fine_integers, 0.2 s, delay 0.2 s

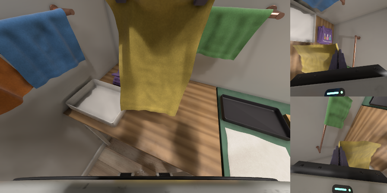R 432 -115 1263, 77 -4 -64, -64 3 -77, 3. L 465 57 1263, 77 -4 -64, 64 -3 77, 3. Base. Head 0 50. Camera 147 0 1280, 64 0 -77, 0 -100 0
43175,-11486,126253,-16639,17482,-8230,283,46539,5737,126282,17365,16541,7748,285,0,0,0,14,8720

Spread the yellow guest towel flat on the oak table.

43168,-11470,126258,-16651,17504,-8227,136,46535,5736,126286,17374,16554,7734,164,0,0,-64,14,8711
